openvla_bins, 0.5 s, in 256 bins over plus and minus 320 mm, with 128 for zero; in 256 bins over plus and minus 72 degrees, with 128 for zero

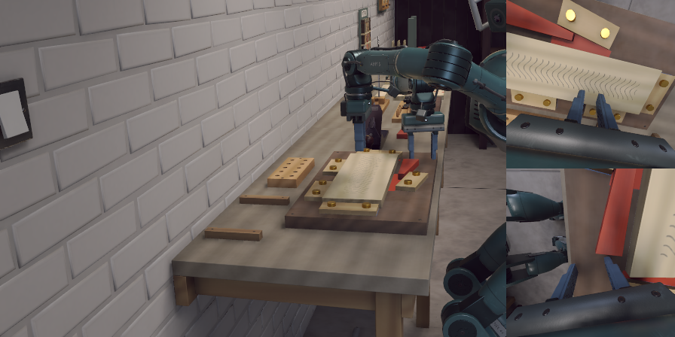R 481 -37 1785, 7 96 26, -100 5 8, 50. L 272 -59 1590, 7 96 27, -30 28 -91, 22. Base. Camera 523, -6 -96 -27

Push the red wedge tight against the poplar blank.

119 136 110 128 128 128 115 128 128 128 128 128 128 52 128 128 128
